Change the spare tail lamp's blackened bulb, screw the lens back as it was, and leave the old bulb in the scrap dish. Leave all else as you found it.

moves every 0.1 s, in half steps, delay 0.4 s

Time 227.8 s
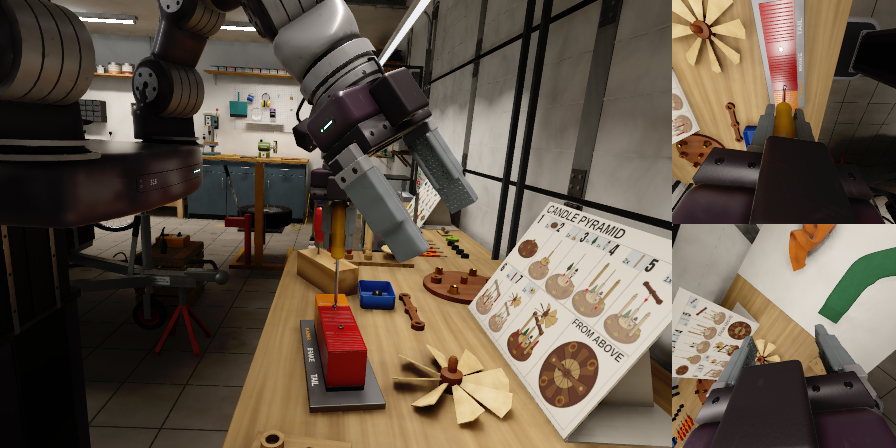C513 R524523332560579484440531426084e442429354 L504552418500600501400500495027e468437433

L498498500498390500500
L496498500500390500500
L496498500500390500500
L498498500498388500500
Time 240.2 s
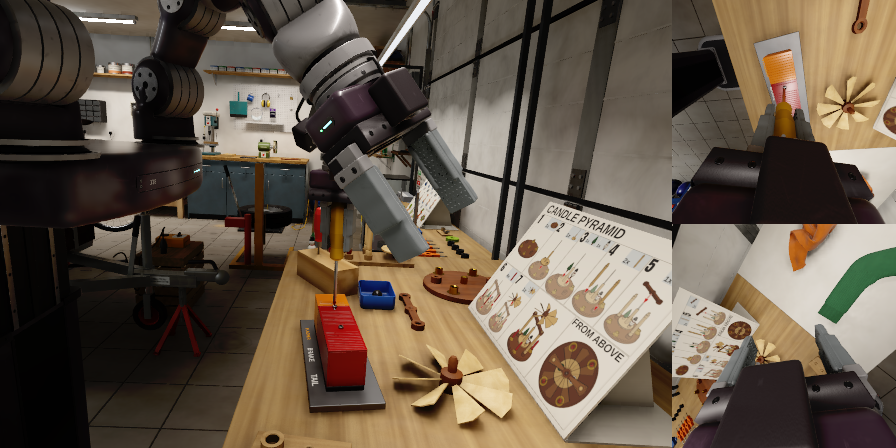C513 R524523332560579484440531426084e442429354 L504553418500600500598500480027e469437432

L498504502500600500500
L498504502502612500500
L496504502502616498500
L496504502502616498500
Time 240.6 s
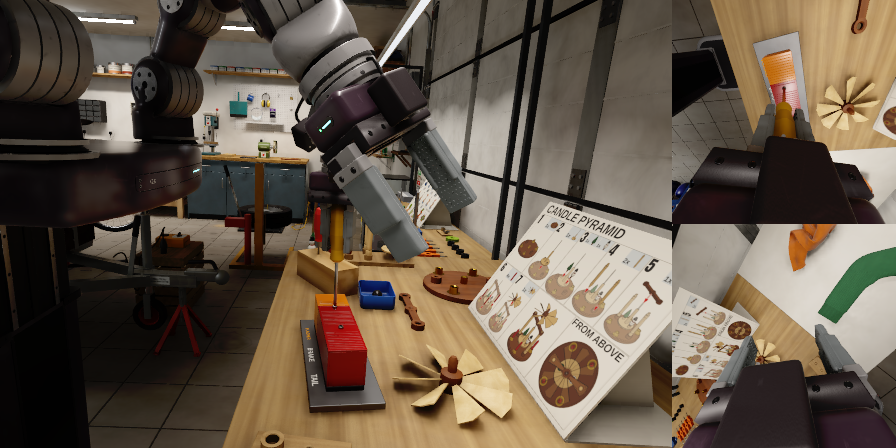C513 R524523332560579484440531426084e442429353 L504554418500600500594500467027e469437432

L496504502502616500500
L498504504502616500500
L498504504502616500500
L498504504502614498500
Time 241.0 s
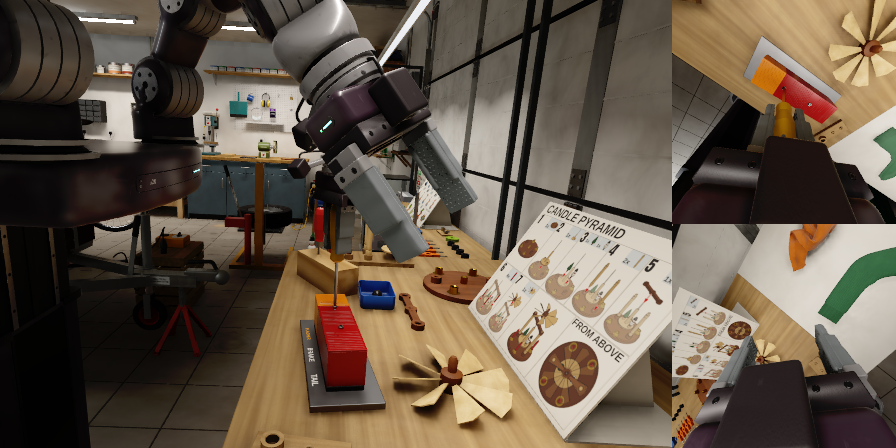C513 R524523332560579484440531426084e442429353 L504554418500600500532500405027e469437432

L496504504502614498500
L498504504502616498500
L498504502502616498500
L498504502504616498500
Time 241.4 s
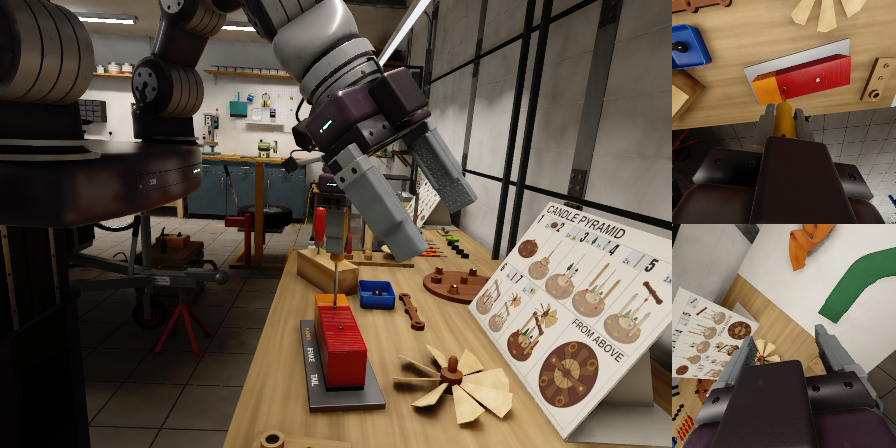C513 R524523332560579484440531426084e442429353 L504554418499600500461499408027e469438432

L498504502502616498500
L500504504502616498500
L500504504502616498500
L498504502502616498500
